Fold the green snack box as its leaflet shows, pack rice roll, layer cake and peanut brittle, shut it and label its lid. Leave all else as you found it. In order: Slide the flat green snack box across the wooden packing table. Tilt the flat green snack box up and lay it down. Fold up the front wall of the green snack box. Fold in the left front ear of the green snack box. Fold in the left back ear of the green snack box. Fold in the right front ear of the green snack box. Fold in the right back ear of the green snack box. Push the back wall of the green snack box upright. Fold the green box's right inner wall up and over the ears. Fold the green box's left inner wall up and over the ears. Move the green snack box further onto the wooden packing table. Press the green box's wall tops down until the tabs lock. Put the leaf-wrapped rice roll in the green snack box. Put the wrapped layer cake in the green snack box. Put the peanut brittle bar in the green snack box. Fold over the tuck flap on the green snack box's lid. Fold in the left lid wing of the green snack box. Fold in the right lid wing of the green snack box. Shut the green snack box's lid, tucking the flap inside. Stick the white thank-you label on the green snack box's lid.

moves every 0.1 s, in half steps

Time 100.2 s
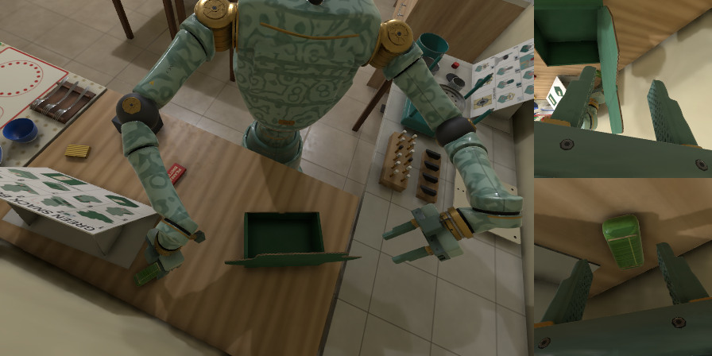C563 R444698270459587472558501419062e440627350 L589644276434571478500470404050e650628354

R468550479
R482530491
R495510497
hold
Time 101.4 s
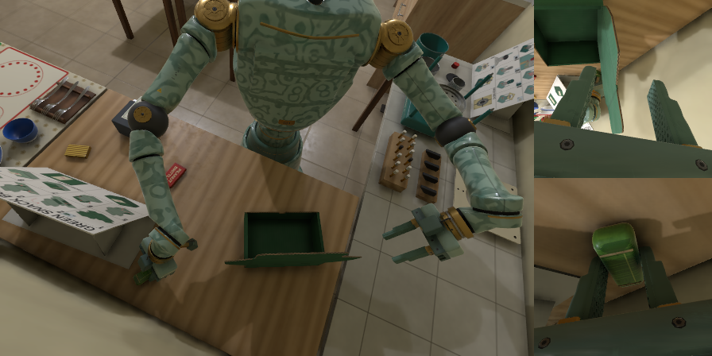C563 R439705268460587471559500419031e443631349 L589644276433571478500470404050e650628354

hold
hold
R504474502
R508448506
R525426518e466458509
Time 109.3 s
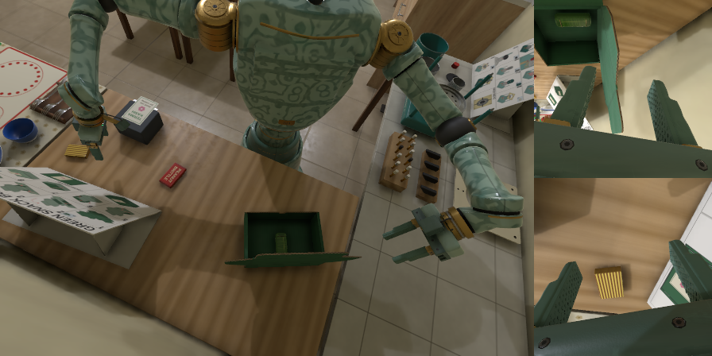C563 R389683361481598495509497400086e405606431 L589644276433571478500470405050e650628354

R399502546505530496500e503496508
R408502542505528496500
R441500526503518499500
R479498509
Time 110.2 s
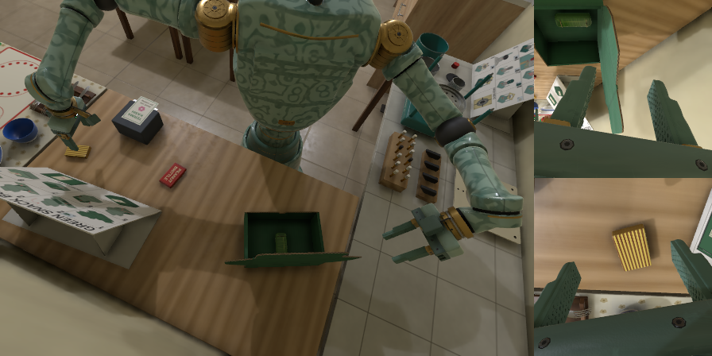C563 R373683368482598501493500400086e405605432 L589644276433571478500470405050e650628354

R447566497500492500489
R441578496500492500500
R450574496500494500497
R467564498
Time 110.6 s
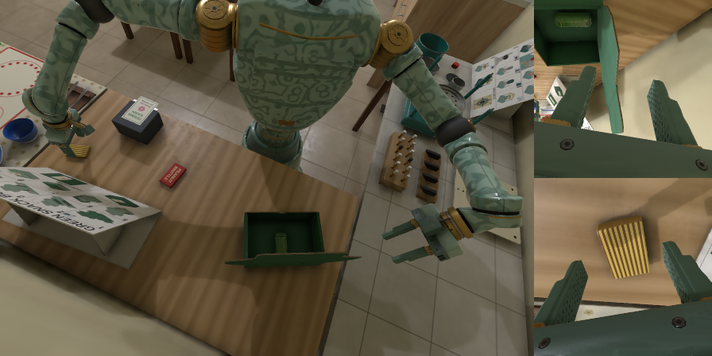C563 R362699367483599501498500400072e403609422 L589644276434571478500470404050e650628354

R484552501499498502500
R493532501
hold
hold
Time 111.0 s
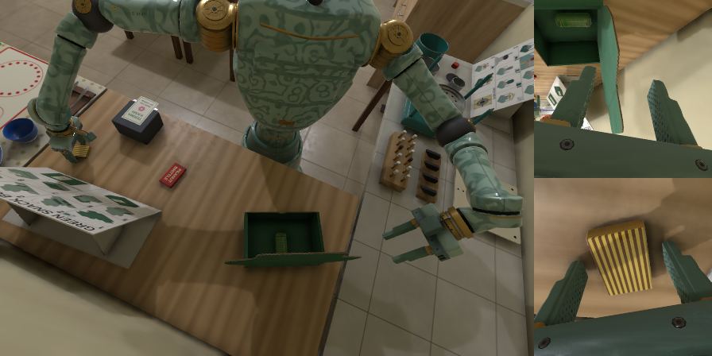C563 R360706367483599500499500400072e403610416 L589644276434571478500470405050e650628354

R502498501500500500494
hold
hold
hold
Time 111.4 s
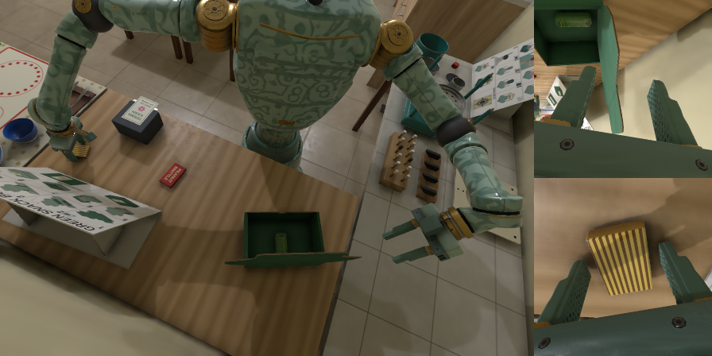C563 R360706367483599500499500400066e403610416 L589644276433571478500470405050e650628354

R500498500500500500477
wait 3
R499500502500500500497
hold
hold
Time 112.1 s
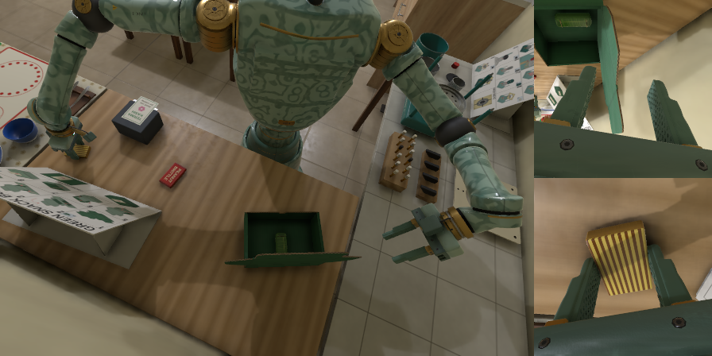C563 R360706367483599501499500400046e403610416 L589644276433571478500470405050e650628354

R502472501
R506442501
R512416502e504486552
R522400501e507490556
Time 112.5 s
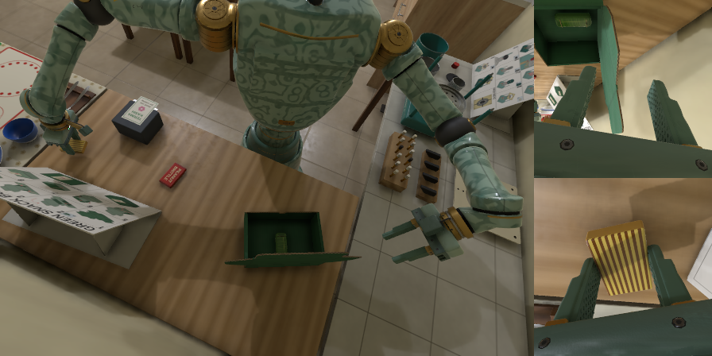C563 R361695367483598500499500400046e403608423 L589644276433571478500470404050e650628354

R542402493500496500500
R560418484500490500500
R580450472500482500500
R597480466501476498500
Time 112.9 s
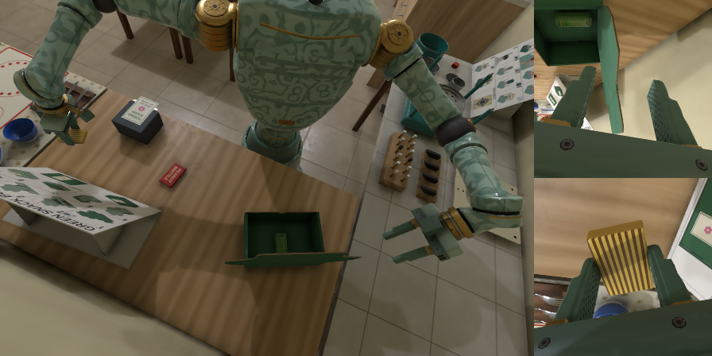C563 R373678364482598498506499400046e405606431 L589644276433571478500470404050e650628354

R606496461501474498500e498504487
R607502459501474498500e496508482
R610502459501474498500
R610500459501474498500
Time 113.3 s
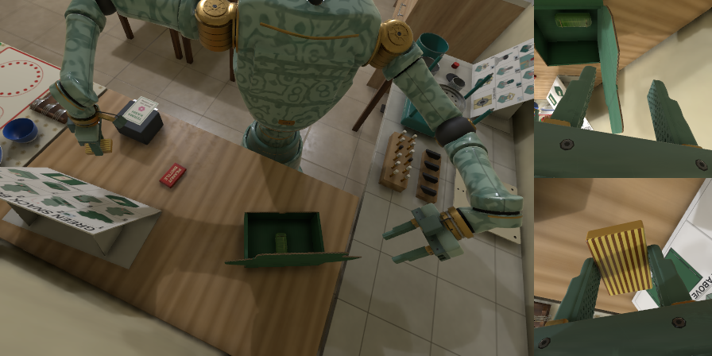C563 R396678355483598495525500403046e404606428 L589644276433571478500470405050e650628354

R609500460501472498500
R607502459500472500500
R607502459500474500500
R607500459501474498500
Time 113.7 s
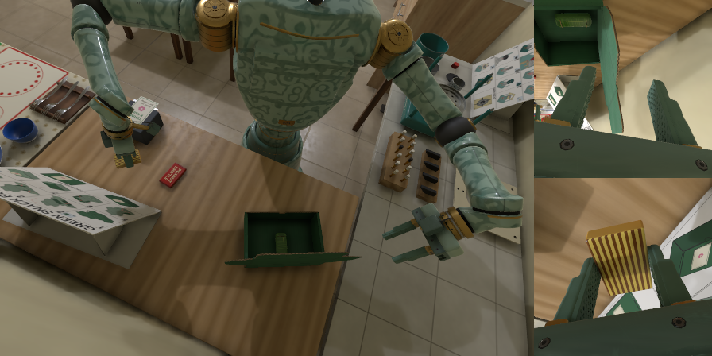C563 R419678346483598492544500410046e403608416 L589644276434571478500470404050e650628354

R609500460501474498500
R606500461499474497500
R606500461498474499500e513512412
R606500461500474500500e521512405
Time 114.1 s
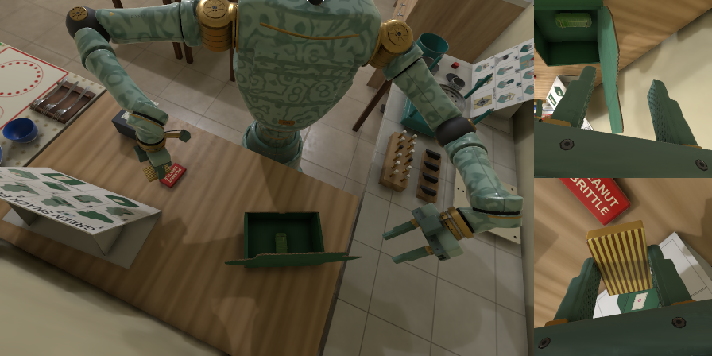C563 R442679338486598490560500420046e404611398 L589644276434571478500470405050e650628354

R606498459500474500500
R608502462501472498500
R606500461498472499500
R606498461498474499500
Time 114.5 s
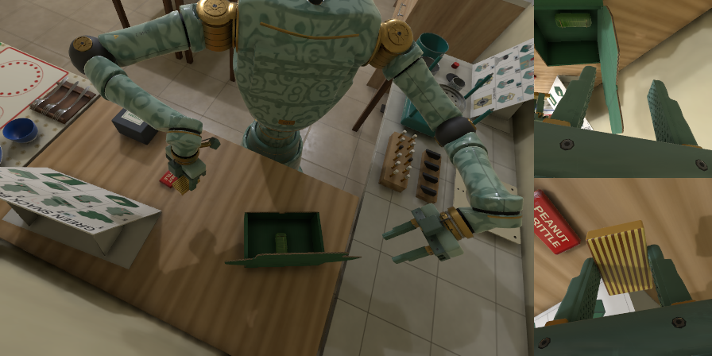C563 R464679329488598487575501434046e412615377 L589644276434571478500470404050e650628354

R608498462501474498500
R609498460501474498500
R606500461498474499500
R606500461498474499500
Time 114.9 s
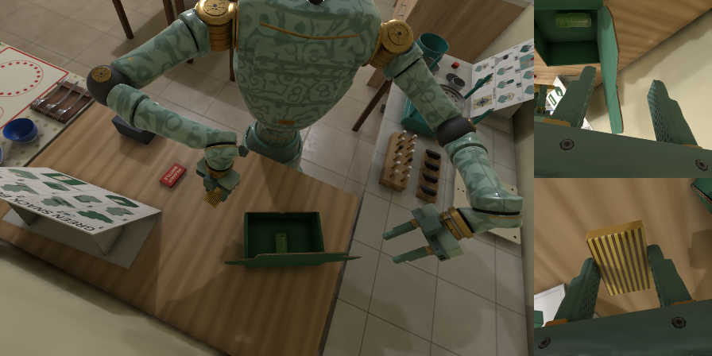C563 R487679320491599486586501450046e427617358 L589644276434571478500470404050e650628354

R606498461498474499500
R607498459498472499500
R606498461498472499500
R606500461499474497500
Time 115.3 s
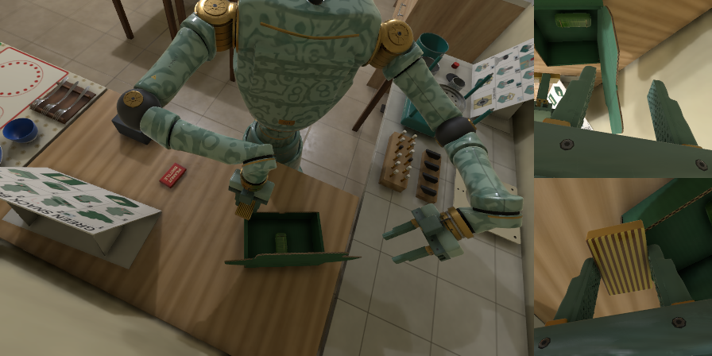C563 R510679312494598484595501468046e446619345 L589644276434571478500470404050e650628354

R606500461499474497500
R606500461498474499500
R605498460498474499500
R605498460498472499500
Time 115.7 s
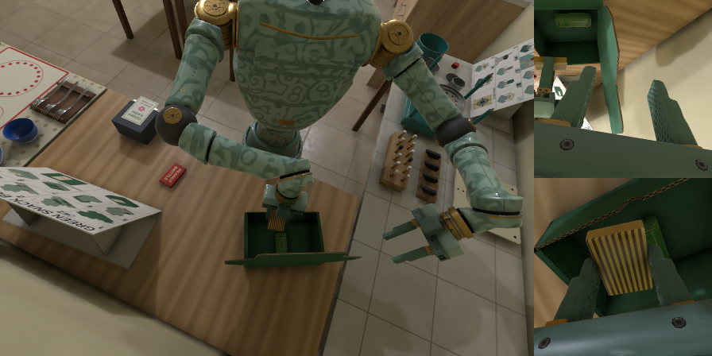C563 R534679303497599483599501486046e467621338 L589644276434571478500470404050e650628354

R605500460498472499500
R598500464498476499500
R560498477498486499500
R521498491
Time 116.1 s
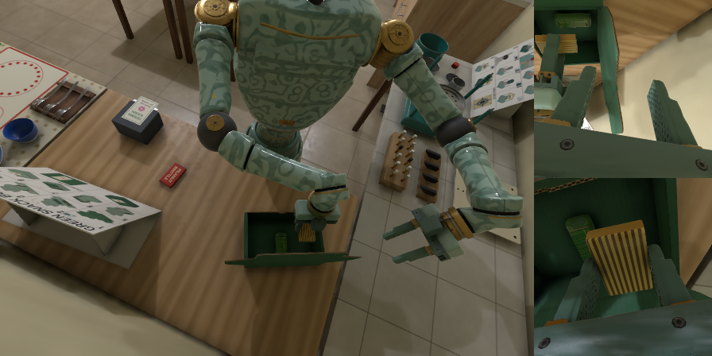C563 R553679296499599484600501503046e488622337 L590644276433571478500470404050e650628354

hold
hold
hold
hold
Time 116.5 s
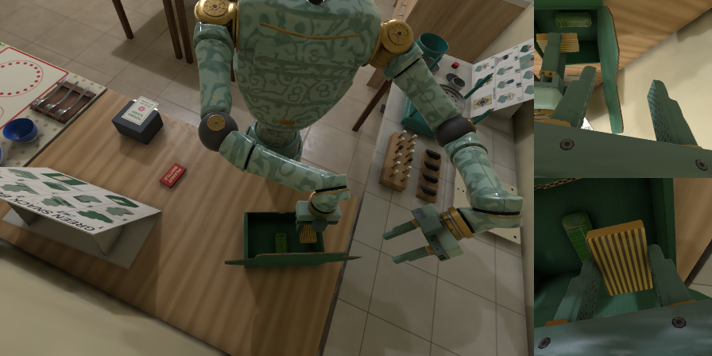C563 R553679296500599483600500503046e488622337 L589644276433571478500470404050e650628354

R497544492
R499588486
R499598486500498500500
R499584488
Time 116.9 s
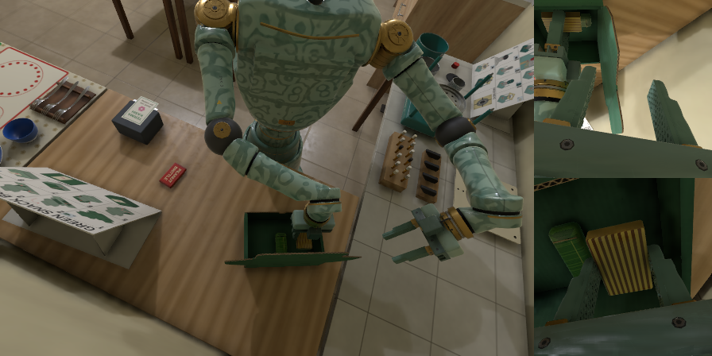C563 R553694293500599483600500503046e491630339 L589644276433571478500470404050e650628354

R499566493
R500552496
R499530497
R498510499498500499509
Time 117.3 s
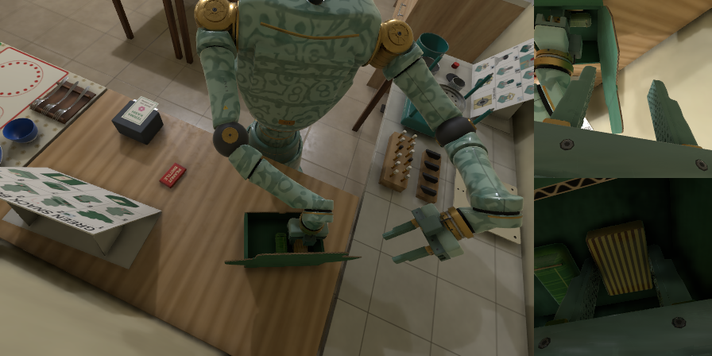C563 R553705292500599483600500504046e494636342 L589644276433571478500470404050e650628354

hold
R499500502
hold
hold
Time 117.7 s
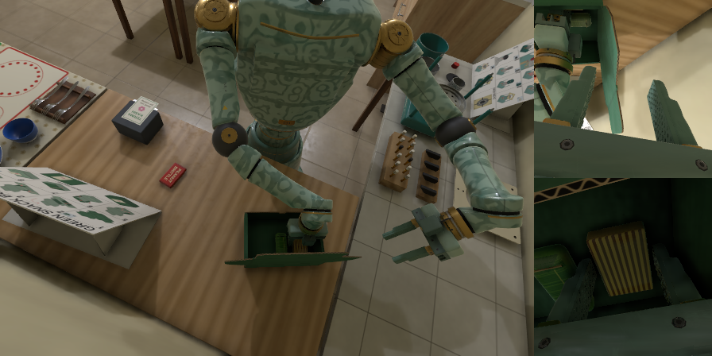C563 R553705292501598482600500504055e494636342 L589644276433571478500470404050e650628354

hold
R500456509
R501414516
R499394524
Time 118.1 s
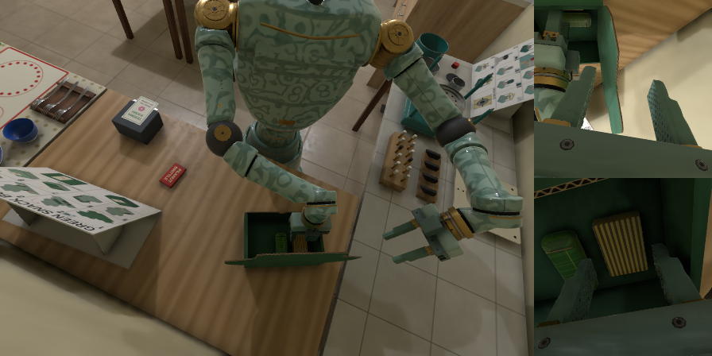C563 R553694294501598482600500504055e490632340 L589644276433571478500470404050e650628354

R490398531502502501503
R464422542504506500500
R433452550504510500503
R410480554504514500500
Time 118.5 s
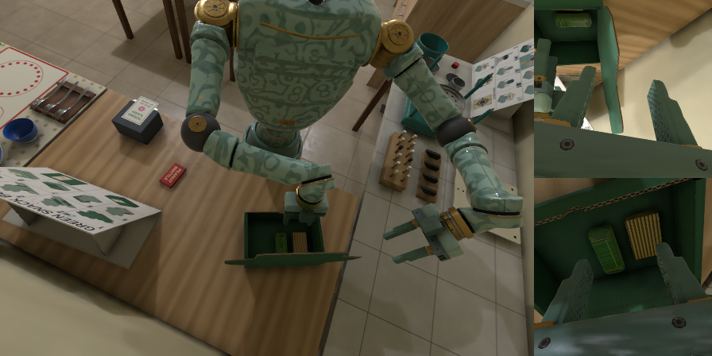C563 R543679303500599483600499499061e477624337 L589644276433571478500470404050e650628354

R402496557507516499504
R399504558507516499500
R400504556507516499504
R399504558507516499500
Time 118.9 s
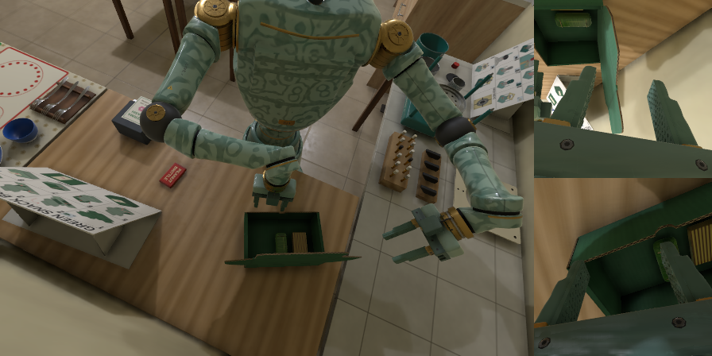C563 R522680315500599487599498487069e455622341 L589644276433571478500470404050e650628354

R399504558506516501503
R398504557506516501500
R399504555507516499504
R400506556507516499500
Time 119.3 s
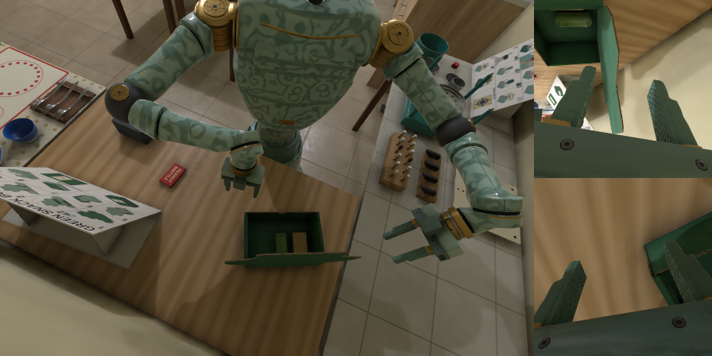C563 R501681326500600490597498476076e434621352 L589644276433571478500470404050e650628354

R399506558506516501504
R399504558506516501500
R400504556507516499503
R398504557507516499500
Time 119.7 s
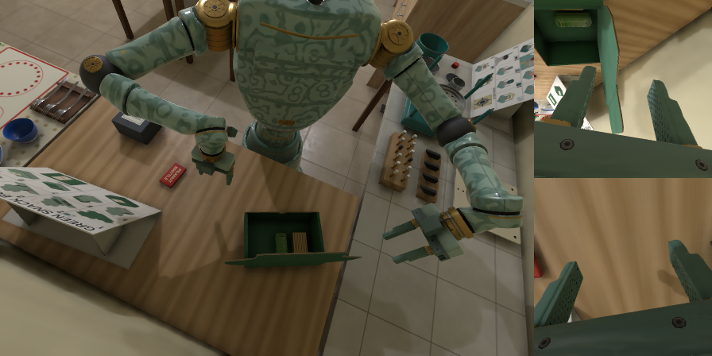C563 R480682338499600494593498464083e417619370 L589644276433571478500470404050e650628354

R398504557507516499504
R400504556506516501500
R400504556504516500504
R399504558504516500500
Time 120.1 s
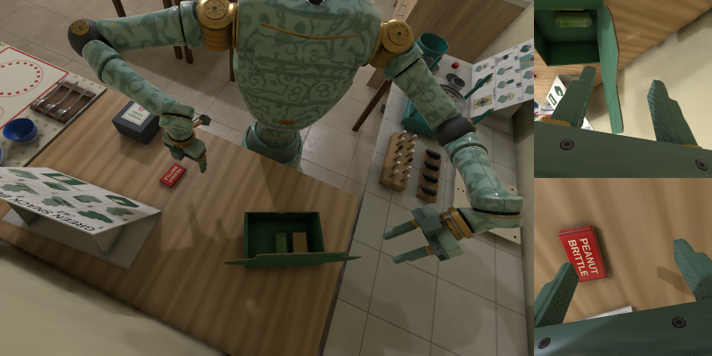C563 R459683350500600497589499454091e405614394 L589644276433571478500470404050e650628354

R404504553505514498500
R442502533504508500500
R480500512
hold
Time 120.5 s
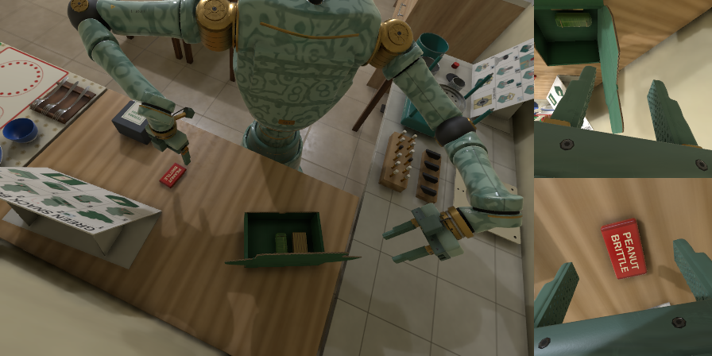C563 R448683356500600500586500449091e403610409 L589644276433571478500470404050e650628354

hold
R485534485500500500493
R475570471500498500488
R474582468
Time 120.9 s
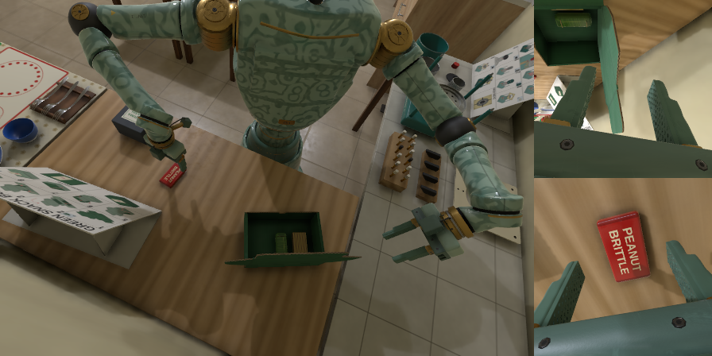C563 R445693352500600500587500450079e403612406 L589644276434571478500470405050e650628354

R482574475500498500500
R489564487
R496552495497498501500
R500530500
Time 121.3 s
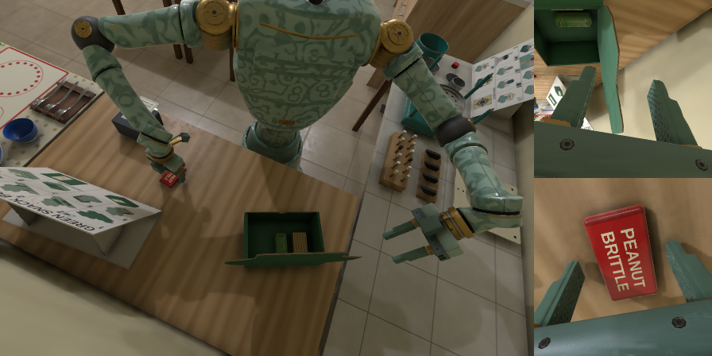C563 R443706349500600500587500451079e404616400 L589644276434571478500470405050e650628354

R500510500498500499497
hold
R501498503500500500495
hold
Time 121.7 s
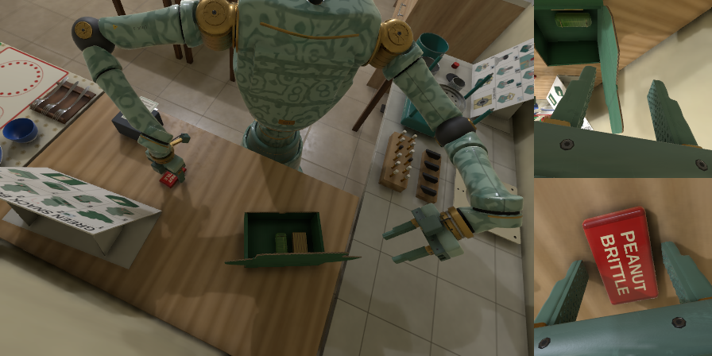C563 R443706349500600500587500451071e404617400 L589644276433571478500470405050e650628354

R500498500
hold
R500498500500500500477
hold
R500500500499500502497
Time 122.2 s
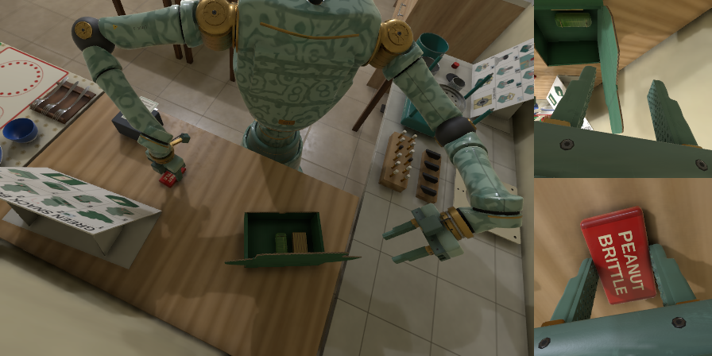C563 R443706349500600500587500451050e404617400 L589644276433571478500470404050e650628354

hold
R501500503500500500500
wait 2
R500500500
hold
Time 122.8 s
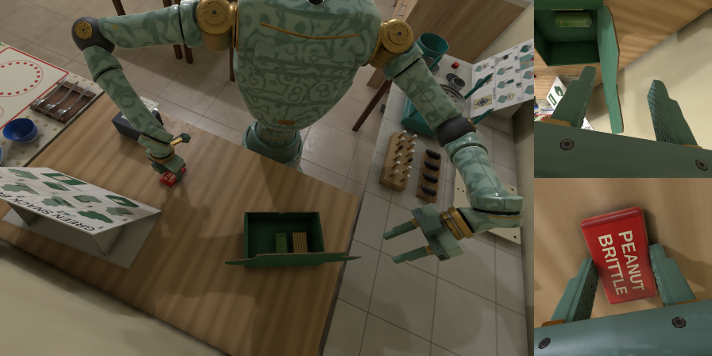C563 R443706349500600500587500451050e404617400 L589644276433571478500470405050e650628354

R500486500
R500464500
R500436500
R499412502
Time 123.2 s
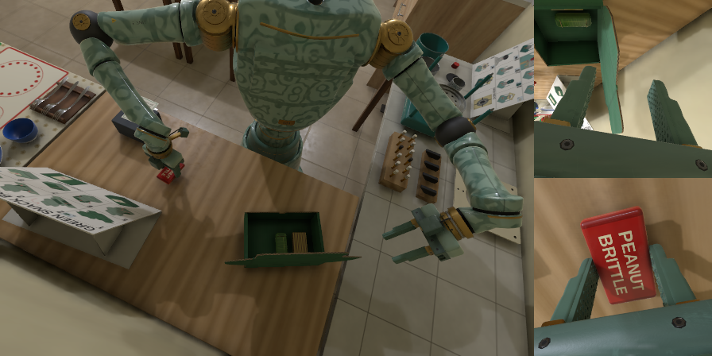C563 R443696349500600500587500451050e404614403 L589644276433571478500470404050e650628354

R507402495
R524404485500496500500
R544428471500490500500
R569462455503486499500e515510420
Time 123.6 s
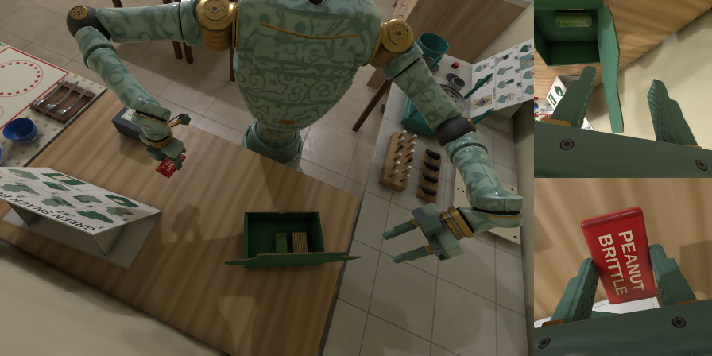C563 R450679345500600499589500455050e403611402 L589644276433571478500470405050e650628354

R584488443503484499500
R586496439500482500500
R589500443500482500500
R589500443500482500500
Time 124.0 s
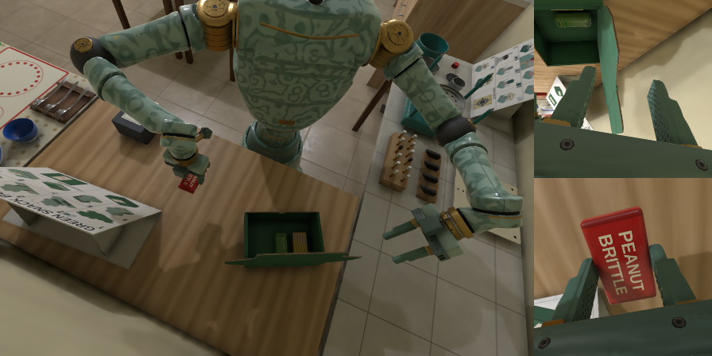C563 R468678332499600501594501467050e411615380 L589644276434571478500470405050e650628354

R590500441498482499500
R590500441498482499500
R587500442498484499500
R586500444498484499500
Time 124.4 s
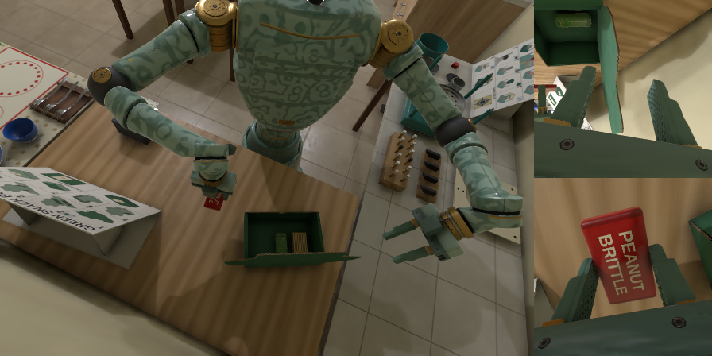C563 R487679319499600501598501479050e425618360 L589644276434571478500470404050e650628354

R587500442498482499500
R587500442498482499500
R587500442498482499500
R587500442498482499500
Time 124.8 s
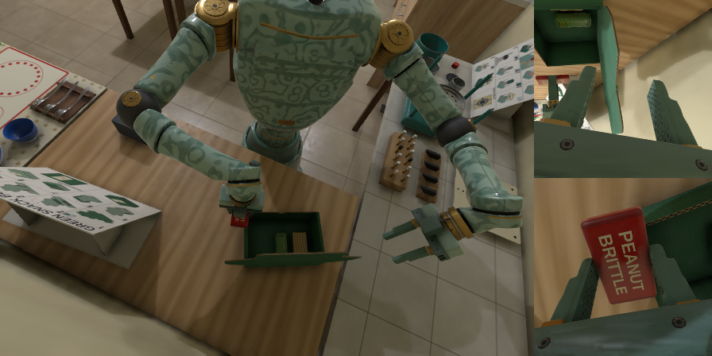C563 R506679306499600501600501493050e443619346 L589644276434571478500470404050e650628354

R587500442498482499500
R587500442498482499500
R567500454498486499500
R532500478
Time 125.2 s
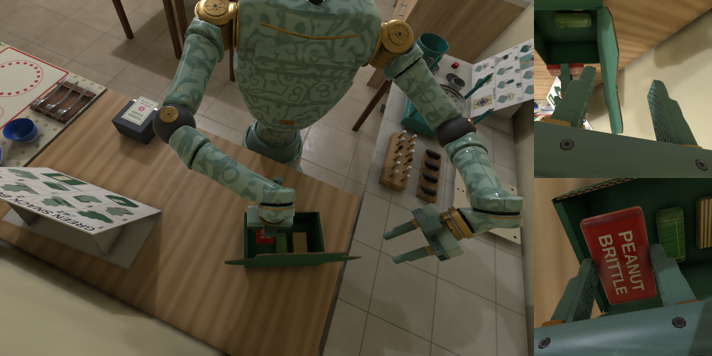C563 R522679296499600501600501504050e463620339 L590644276433571478500470404050e650628354

R505498496
hold
hold
R500500500
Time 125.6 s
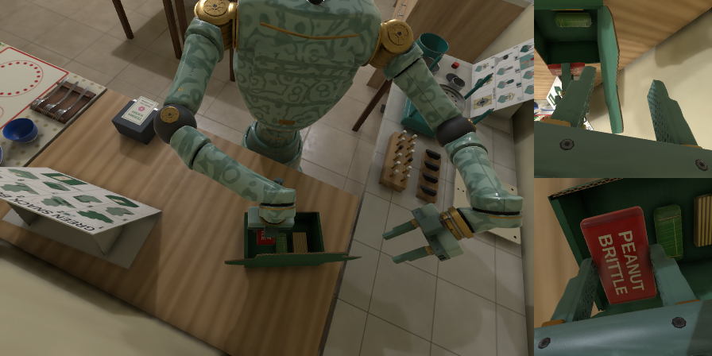C563 R522679296499600500600501504050e464620338 L589644276433571478500470404050e650628354

R500508500
R501546494
R503584486
R501596485
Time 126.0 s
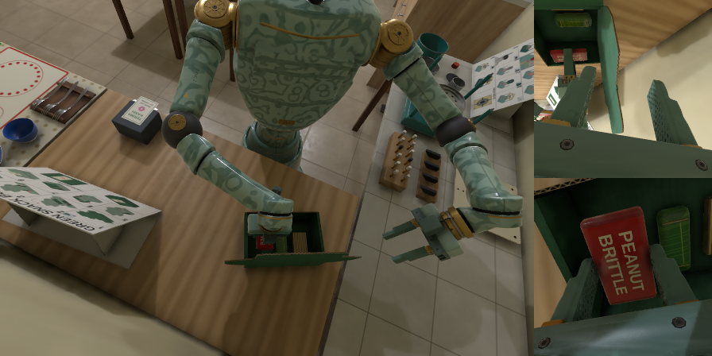C563 R522691293499600501600500504050e466626339 L589644276433571478500470404050e650628354

R502584488
R501568494
R500552496
R499528497
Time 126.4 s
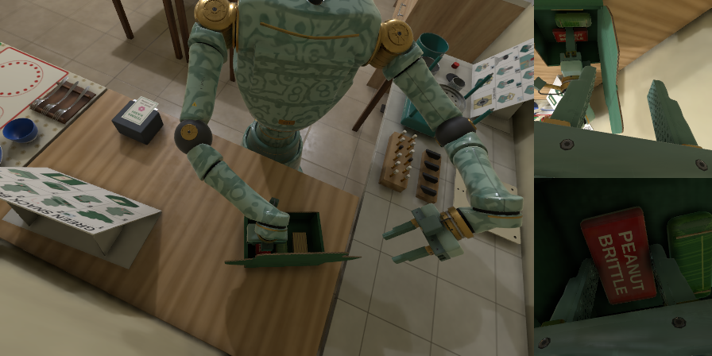C563 R523705292500600501600500504050e471634341 L589644276434571478500470404050e650628354

R498508499498500499509
R499500502
hold
hold
hold
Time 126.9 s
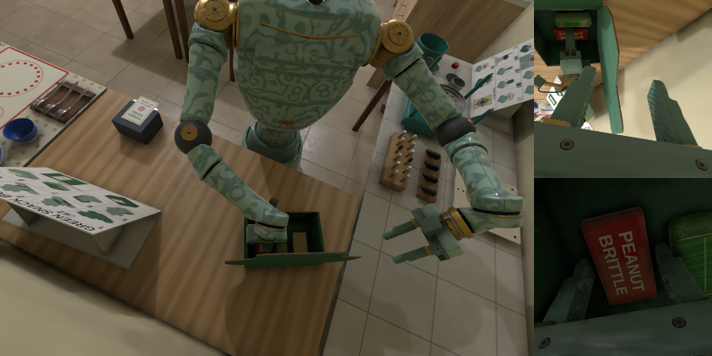C563 R523705292500600500600500503059e471635341 L589644276433571478500470404050e650628354

hold
R500456500 L477526497515498501497
R501414503 L455552492529496502500
R499396515 L445562489533496502500
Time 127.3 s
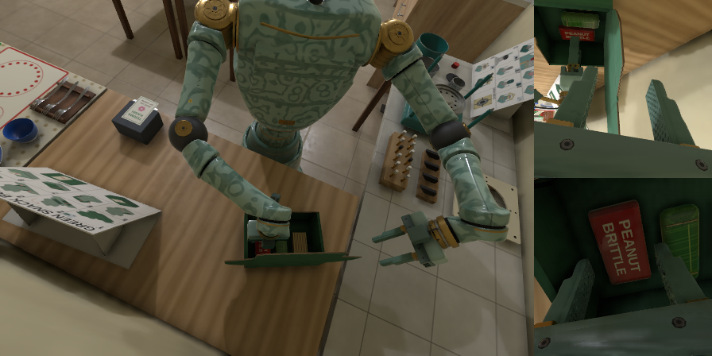C563 R523694292500600499600500503059e469631340 L583651275433573487502484401047e645629351

R498394529500498500491 L448558491531498501489
R504392527495490497500 L454548496527498501500
R509396518488480493486 L462538500520498501478
R514404507482474491500 L479522500512498499500
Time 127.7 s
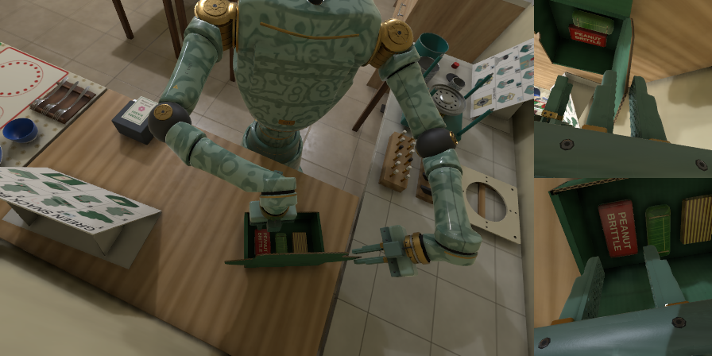C563 R524672297504600493599497513039e461619339 L574661274433574500503502400014e633630344

R516414499481472490490 L493506501503500499486
R518418496479470489500
R518418496479470489489
R515420497479470489500
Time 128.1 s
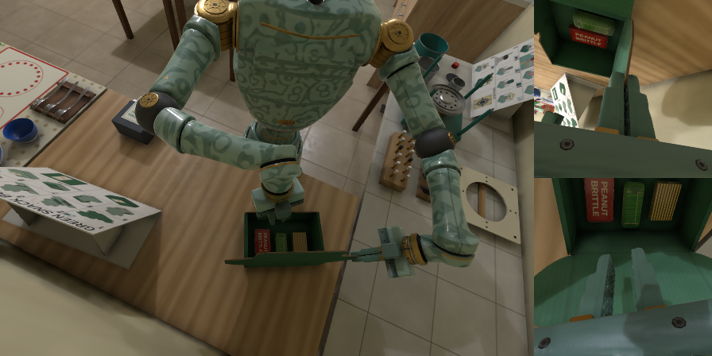C563 R527654296515597479593493535018e456613340 L574662274433574500503502400002e632630344

R515418497479470489491
R517418498479470489500 L501498503497500501500
R521420495479470489492 L500498504496500500500
R533424481479470489500 L500498504
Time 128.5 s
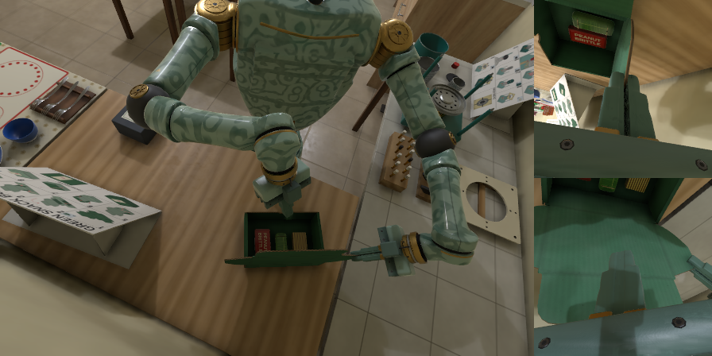C563 R531637294529591469582493556000e453609341 L574662275433575498503500400002e633630344

R547432466481472490500
R567450450484478492500
R578466435486482493500
R584474427488484493500
